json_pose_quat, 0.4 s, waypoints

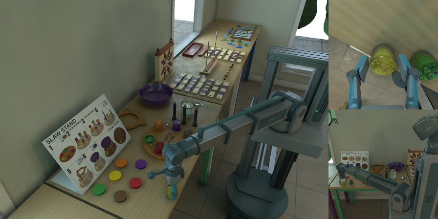R 680 -383 37, 0 0 -100, -81 -59 0, 57. Base. Camera 1331 -120 971, -74 -35 -58, -43 91 0
{"arm": {"position": [0.680, -0.383, 0.037], "rotation": [0.001, 0.892, -0.452, -0.001], "gripper": 0.057}, "base": [0.000, 0.000, 0.000]}

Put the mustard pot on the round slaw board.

{"arm": {"position": [0.679, -0.384, 0.047], "gripper": 0.045}}
